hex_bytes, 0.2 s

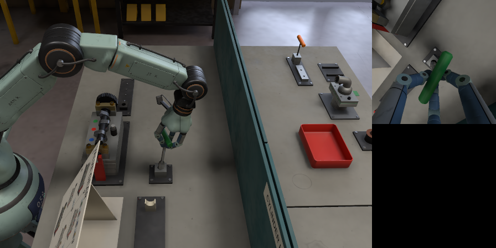R -37 835 805, -29 96 -1, 93 29 24, 1, tips 0 -11 146, 8 7 146, -3 2 145. Base. Camera 977, 2 68 73, 100 -3 0

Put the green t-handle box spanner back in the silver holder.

7ED7E880F7A28477E6FF880080080080080B80C8317DE7DB800800800
